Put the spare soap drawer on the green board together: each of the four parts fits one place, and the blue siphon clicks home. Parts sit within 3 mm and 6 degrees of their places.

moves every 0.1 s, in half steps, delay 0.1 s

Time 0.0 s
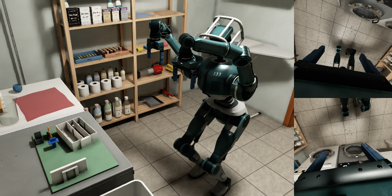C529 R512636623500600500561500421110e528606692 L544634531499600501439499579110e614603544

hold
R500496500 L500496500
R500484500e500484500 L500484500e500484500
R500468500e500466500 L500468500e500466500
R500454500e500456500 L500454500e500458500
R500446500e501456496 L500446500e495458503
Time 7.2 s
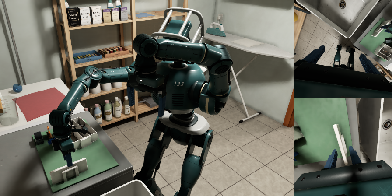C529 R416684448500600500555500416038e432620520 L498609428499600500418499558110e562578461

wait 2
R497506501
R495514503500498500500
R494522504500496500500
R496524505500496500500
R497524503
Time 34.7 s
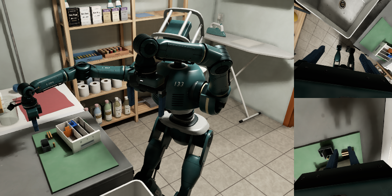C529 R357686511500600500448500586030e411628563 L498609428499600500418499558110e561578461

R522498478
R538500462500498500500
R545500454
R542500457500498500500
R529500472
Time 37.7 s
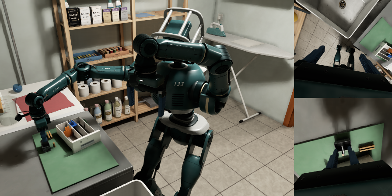C529 R371692496500600500447500585030e411628559 L498609428499600500418499558110e562578461

R500520500
R500512500
hold
hold
hold
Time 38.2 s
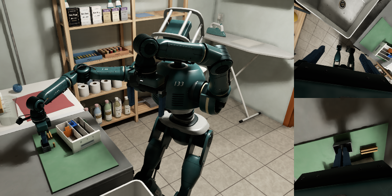C529 R371696496500600500447500585003e411630559 L498609428499600500418499558110e562578461

R500486500
R500466500
R503440503
R507422511
R519422530501496498500
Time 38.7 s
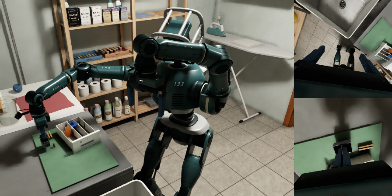C529 R372684497500600500447500585003e411626561 L498609428499600500418499558110e562578461

R535434552501494498500
R549460574500492500500
R559482588500492500500
R564496593501492498500
R564500593501490496500
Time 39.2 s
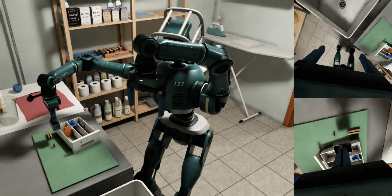C529 R384674514499600499442500582003e412623581 L498609428499600501418499558110e562578460

R564502593501490498500
R562502591503490499500
R555508580503492499500
R544516563501494498500
R527528539
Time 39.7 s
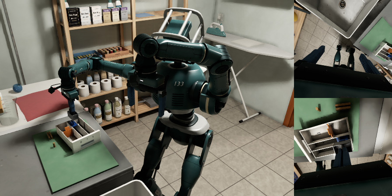C529 R399676538499600500435500576003e418633607 L498609428499600501418499558110e562578460

R513534519
R504524508503498499500
R501510503
R500504500500500500500
hold
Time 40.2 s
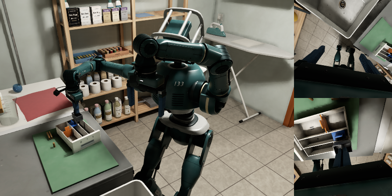C529 R402681541500600500434500575003e421638613 L498609428499600500418499558110e562578461

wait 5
R502502501
R504506501
R502508501497500501500
R500508500
R500508500500500500500
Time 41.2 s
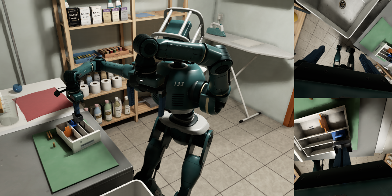C529 R402683542500600499434501575003e422638614 L498609428499600500418499558110e562578461

R500508500
R500506500
R500506500
R500508500
R500508500
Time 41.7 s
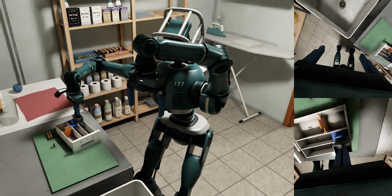C529 R402685542500600500434500575003e422638614 L498609428499600500418499558110e562578461

hold
hold
hold
R500510500
R500520500
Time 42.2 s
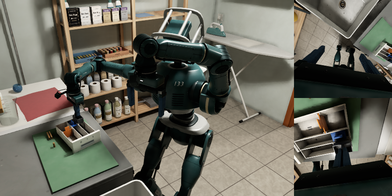C529 R402686541500600500434500575003e422638614 L498609428499600500418499558110e562578461

R500528500
R500530500
R499530502
R500526500
R500520500
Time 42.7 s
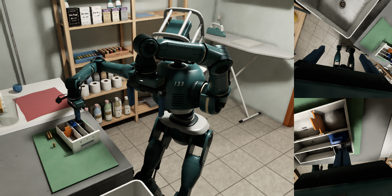C529 R402693542500600500434500576003e422639614 L498609428499600500418499558110e562578461

R500512500
R500506500
hold
hold
R500502500500500500515
R500500500
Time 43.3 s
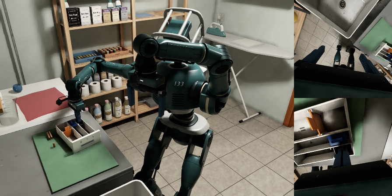C529 R402695542500600500434500576003e422639614 L498609428499600500418499558110e562578461

hold
hold
hold
hold
hold
R500484500
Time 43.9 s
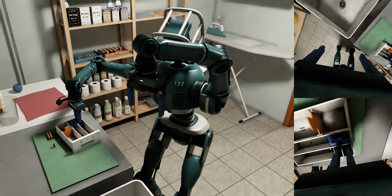C529 R402695542500600499434500576018e422639614 L498609428499600500418499558110e562578461

R500466500
R500440500
R500420500500500500540
R500412500500500500540
R503414499500500500537
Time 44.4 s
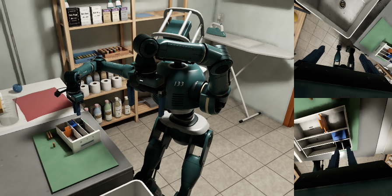C529 R402678542500600499434500575032e422638613 L498609428499600500418499558110e562578461

R511434499
R519456500503500499500
R523478501
R521494501
R513500500
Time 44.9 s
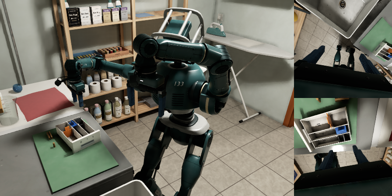C529 R407668542500600500434500576060e421636612 L498609428499600500418499558110e562578461

hold
hold
hold
hold
hold
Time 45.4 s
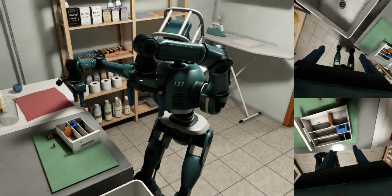C529 R407668542500600500434500575060e421636612 L498609428499600500418499558110e562578461

hold
hold
hold
hold
hold
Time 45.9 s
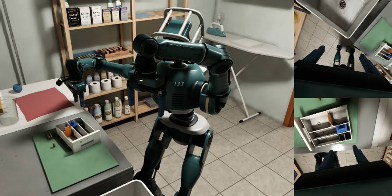C529 R407668542500600500434500575060e421636612 L498609428499600500418499558110e562578461

done
